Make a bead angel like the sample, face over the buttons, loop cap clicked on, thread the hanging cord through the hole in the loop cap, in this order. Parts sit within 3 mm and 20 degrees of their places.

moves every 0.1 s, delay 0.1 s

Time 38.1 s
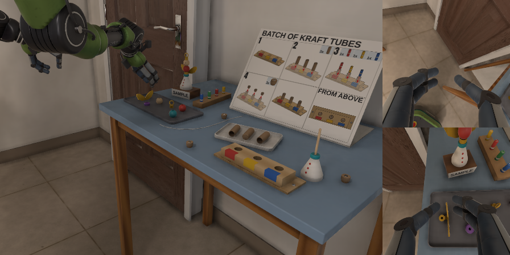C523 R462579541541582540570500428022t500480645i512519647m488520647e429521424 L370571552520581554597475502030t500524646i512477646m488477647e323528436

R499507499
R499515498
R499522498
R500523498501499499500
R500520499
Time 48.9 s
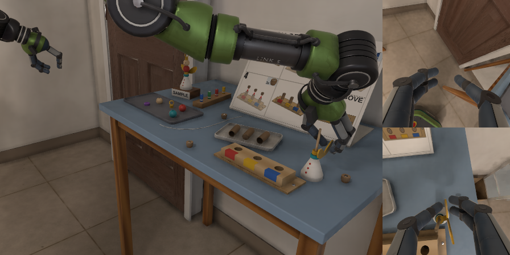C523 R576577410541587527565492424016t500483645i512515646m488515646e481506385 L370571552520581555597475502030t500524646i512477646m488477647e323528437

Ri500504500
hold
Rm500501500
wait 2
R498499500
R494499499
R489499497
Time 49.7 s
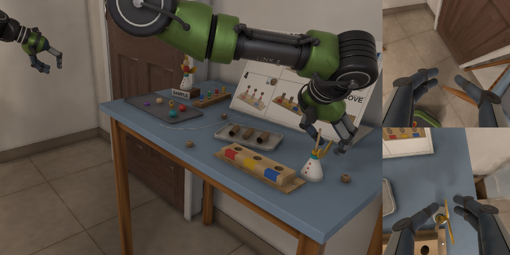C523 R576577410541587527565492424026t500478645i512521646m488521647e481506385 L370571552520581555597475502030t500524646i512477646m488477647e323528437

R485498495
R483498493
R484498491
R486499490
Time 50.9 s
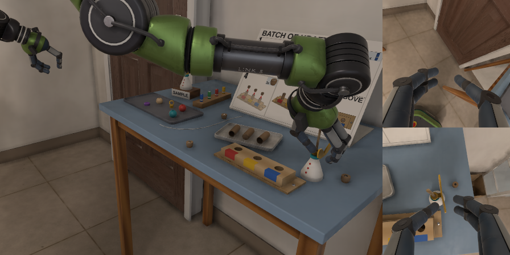C523 R569577399541587527565493424026t500478645i512521646m488522647e474511381 L370571552520581555597475502030t500524646i512477646m488477647e323528437

R515498498
R514498501
R512498504
R509498505
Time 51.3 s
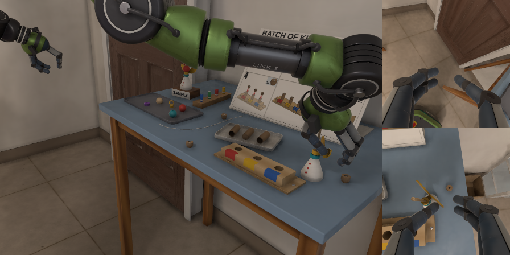C523 R574577398541587527565493424026t500478645i512521646m488522647e479507380 L370571552520581555597475502030t500524646i512477646m488477647e323528437

R505498504
hold
hold
hold
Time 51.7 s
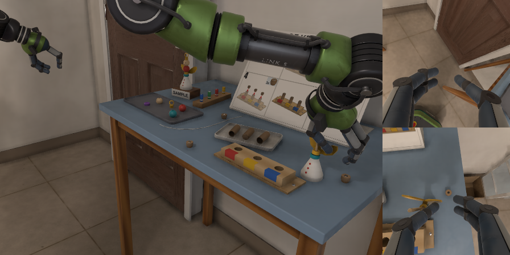C523 R577577400541587527565493425026t500478645i512521646m488522647e483504381 L370571552520581555597475502030t500524646i512477646m488477647e323528437

R496491498
R494483497
R494471497
R495464498
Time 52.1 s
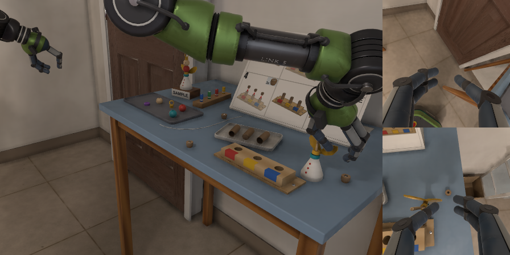C523 R576574399541587527565492424026t500478645i512521646m488522647e481505381 L370571552520581555597475502030t500524646i512477646m488477647e323528437

R497462499
R498468500
R499479500
hold
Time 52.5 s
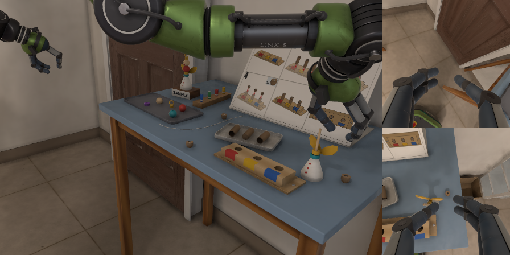C523 R575562399541587527565492424026t500478645i512521646m488522647e478508381 L370571552520581555597475502030t500524646i512477646m488477647e323528437

R499496499
hold
hold
R493499508500499499500t500495500i500505500m500504500
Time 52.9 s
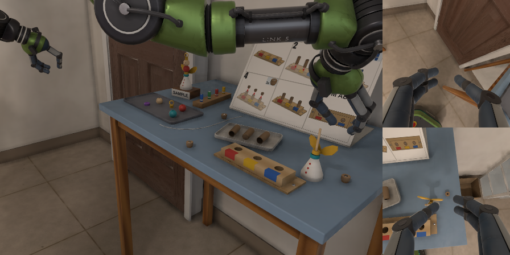C523 R576560399541587527565493424026t500478645i512521646m488522647e478508381 L370571552520581555597475502030t500524646i512477646m488477647e323528437

R486499518501498499500t500494500i500506500m500505500
R476500530502496498500m500505500
R469499538503495498500
R464499546504494498500
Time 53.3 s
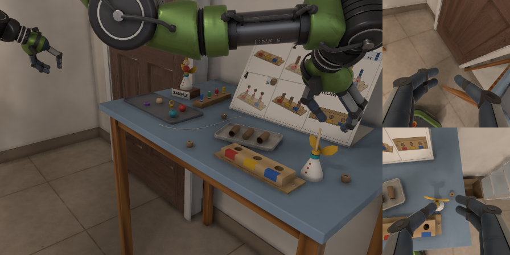C523 R570560406542586529567492426037t500472645i512527647m488526647e471513384 L370571552520581555597475502030t500524646i512477646m488477647e323528437

R462499549504493498500
R461500550504493498500
R460500551504493498500
R460500551503493499500
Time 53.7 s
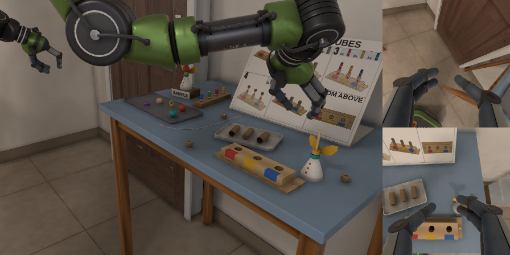C523 R559560421541584535572494431038t500472645i512527647m488527647e462518388 L370571552520581555597475502030t500524646i512477646m488477647e323528437

R460499551503493499500
R461499551502493500500
R461499551501494500500
R461499551501494501500
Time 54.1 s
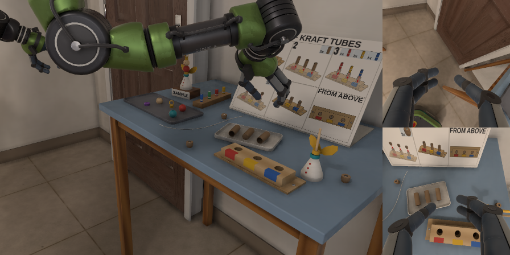C523 R545560440539582541577495437038t500472645i512527647m488527647e452523393 L370571552520581555597475502030t500524646i512477646m488477647e323528437

R461499550500493502500
R461499550499493503500
R462499551498493503500
R461499551498494503500
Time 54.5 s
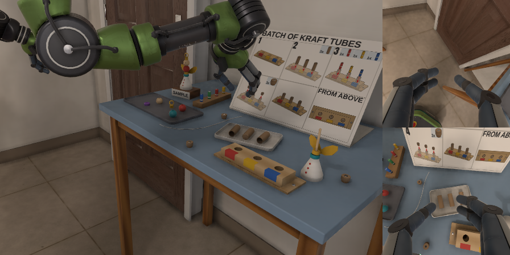C523 R529560460533584543583496444038t500472645i512527647m488527647e444525398 L370571552520581555597475502030t500524646i512477646m488477647e323528437

R461499551497494503500
R461499551496493504500
R462499552495493505500
R462499551494493505500
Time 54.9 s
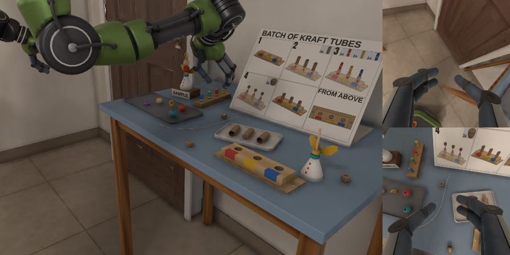C523 R517560477528586542586497450038t500472645i512527647m488527647e443525402 L370571552520581555597475502030t500524646i512477646m488477647e323528437

R462499551493494505500
R462504551492494505500
R464510549492494505500
R469523541492493505500
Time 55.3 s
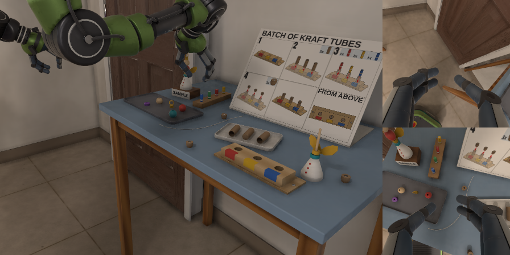C523 R503561495519591536590498457038t500472645i512527647m488527647e445522411 L370571552520581555597475502030t500524646i512477646m488477647e323528437

R476533531492494505500
R485539519493495505500
R492537510494496504500
R497531503
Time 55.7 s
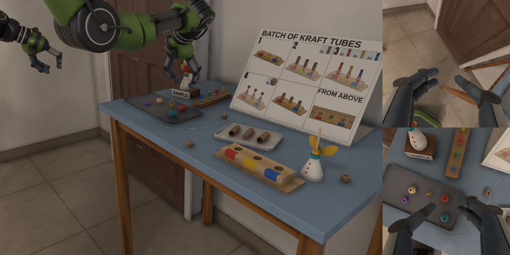C523 R494571508511596527593499464038t500472645i512527647m488527647e447518421 L370571552520581554597475502030t500524646i512477646m488477647e323528436

R499523500
R499514499
hold
hold
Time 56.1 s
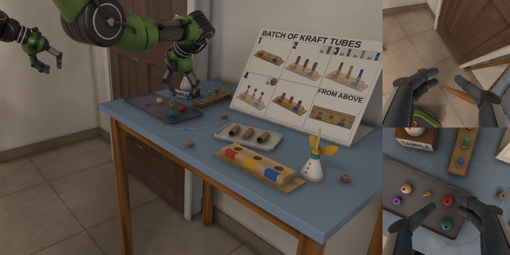C523 R493581509509597524594500466038t500472645i512527647m488527647e449516423 L370571552520581554597475502030t500524646i512477646m488477647e323528436

hold
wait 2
R500499498
hold
hold
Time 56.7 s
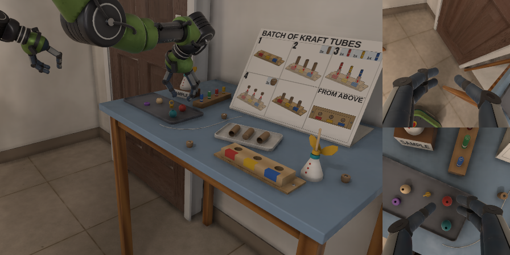C523 R493581509509597524594500466038t500472645i512527647m488527647e449517423 L370571552520581554597475502030t500524646i512477646m488477647e323528436

R500500499
hold
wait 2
R499506499500499500500
R498514499
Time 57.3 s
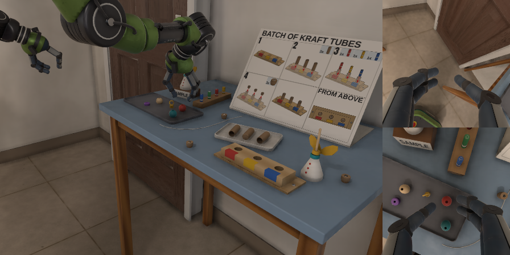C523 R493582508509597524594500466038t500472645i512527647m488527647e449517423 L370571552520581554597475502030t500524646i512477646m488477647e323528436

R498520499
R499521499
R500518499
R500514499
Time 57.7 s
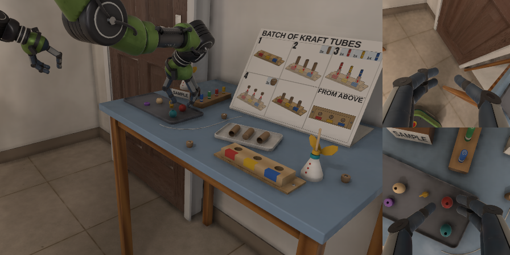C523 R493589508508597524594500467038t500472645i512527647m488527647e450516425 L370571552520581554597475502030t500524646i512477646m488477647e323528436

hold
hold
R499500499
hold
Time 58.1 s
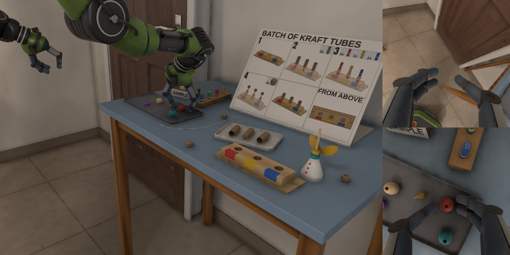C523 R493592508509597524594500467038t500472645i512527647m488527647e451515425 L370571552520581554597475502030t500524646i512477646m488477647e323528436

hold
Rt500505500i500495500m500495500
hold
Ri500495500m500495500
Rt500505500i500495500m500495500
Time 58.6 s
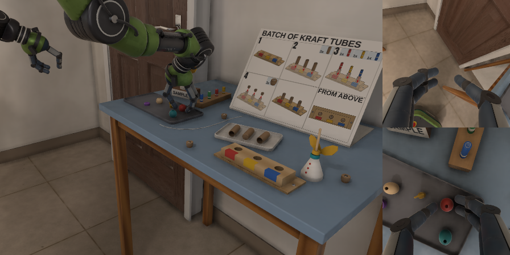C523 R493592508509597524594500467030t500476645i512523647m488523647e451515425 L370571552520581554597475502030t500524646i512477646m488477647e323528436

Ri500495500m500495500
Rt500504500i500495500m500495500
Rt500504500i500495500m500495500
Rt500504500i500495500m500495500
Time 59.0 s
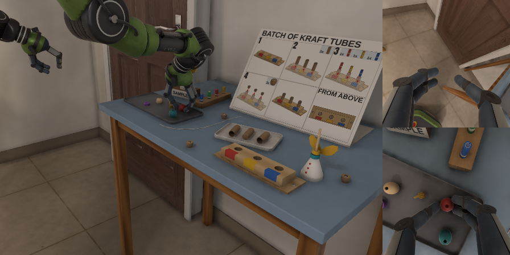C523 R493592508509597524594500467020t500480645i512518647m488518647e451515425 L370571552520581554597475502030t500524646i512477646m488477647e323528436

Rt500499500i500499500m500495500
Rt500503499i500498499m500498499
Rt500506497i500496498m500497498
Rt500509497i500495498m500496498
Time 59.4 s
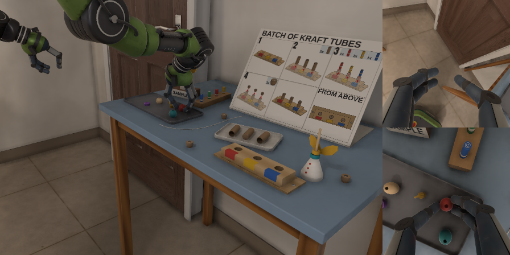C523 R493592508509597524594500467018t500481645i512516647m488516647e451515425 L370571552520581554597475502030t500524646i512477646m488477647e323528436

Rt500506498i500496499m500497499
Ri500495499m500497499
Ri500495498
Ri500494498m500496499
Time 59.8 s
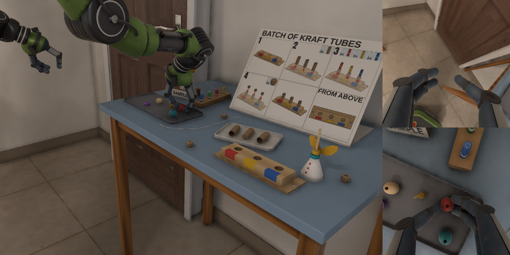C523 R493592508509597524594500467016t500483645i512517647m488515646e451515425 L370571552520581554597475502030t500524646i512477646m488477647e323528436

hold
Rt500505499
R500495498t500506498
R502487497
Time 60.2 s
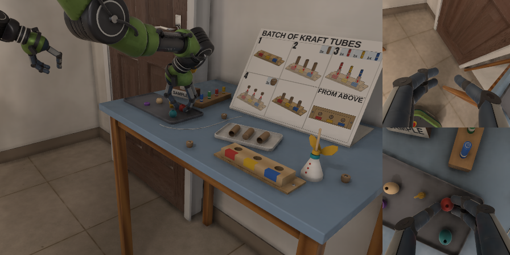C523 R493592508509597524594500467016t500482645i512517647m488515646e451515425 L370571552520581554597475502030t500524646i512477646m488477647e323528436

R506481491501503499500i500494498
R511478484504510498500m500495498
R515479477507516497500i500493498
R517482473508520496500t500507498
